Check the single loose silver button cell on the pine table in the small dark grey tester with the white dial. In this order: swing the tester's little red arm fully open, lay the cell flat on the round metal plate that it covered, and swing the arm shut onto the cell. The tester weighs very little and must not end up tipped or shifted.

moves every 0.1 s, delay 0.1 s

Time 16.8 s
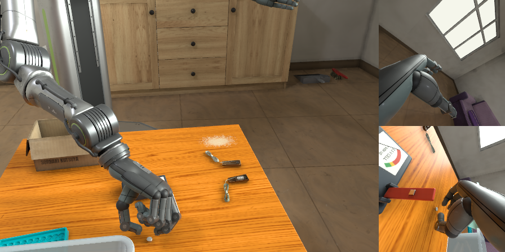C528 R481627374495586450600500491011t520535628i521576629m507552589r488548578l474546571e398564458 L591543594517507402402492483114t518513647i525376648m505376649r485375645l467377622e503537708

R501511501
R501514501
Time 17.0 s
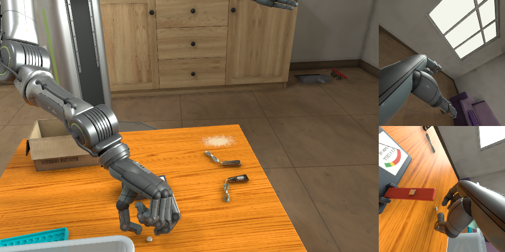C528 R481627374495586450600500491011t520535628i521576629m507552589r488548578l474546571e398564458 L591543594517507402402492483114t518513647i525376648m505376649r485375645l467377622e503537708

R501513501
R499508500
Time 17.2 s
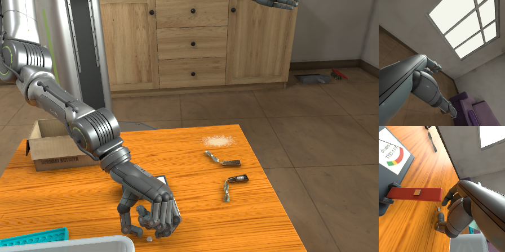C528 R482629374495587450600500491011t520535628i521576629m507552589r488548578l474546571e399564458 L591543594517507402402492483114t518513647i525376648m505376649r485375645l467377622e503537708

hold
hold
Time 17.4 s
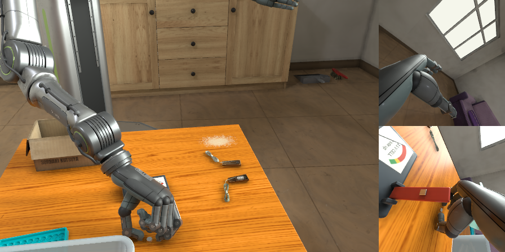C528 R482631374495586450600500491011t520535628i521576629m507552589r488548578l474546571e400564458 L591543594517507402402492483114t518513647i525376648m505376649r485375645l467377622e503537708

Rt501500500
hold
Ri500501501
Rt501503500i500497501
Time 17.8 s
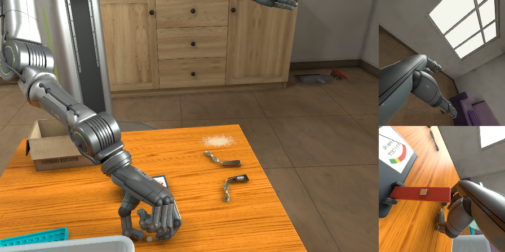C528 R482631374495586450600500491011t520535628i521576629m507552589r488548578l474546571e400564458 L591543594517507402402492483114t518513647i525376648m505376649r485375645l467377622e503537708

Rt500505500i500496501
Ri500496500
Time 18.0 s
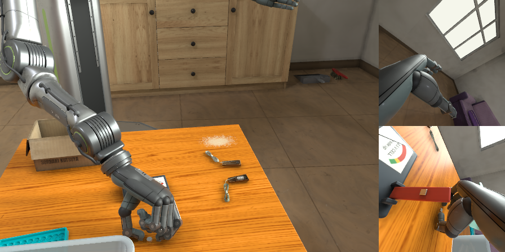C528 R482631374495586450600500491009t521536628i521575629m507552589r488548578l474546571e400564458 L591543594517507402402492483114t518513647i525376648m505376649r485375645l467377622e503537708

Ri501495500
Ri500495500
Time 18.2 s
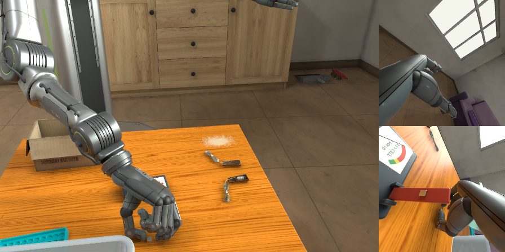C528 R482631374496586450600500491005t520540628i521573629m507552589r488548578l474546571e400564458 L591543594517507402402492483114t518513647i525376648m505376649r485375645l467377622e503537708

R498502501t500501500i500495500
Rt500503500i500496500
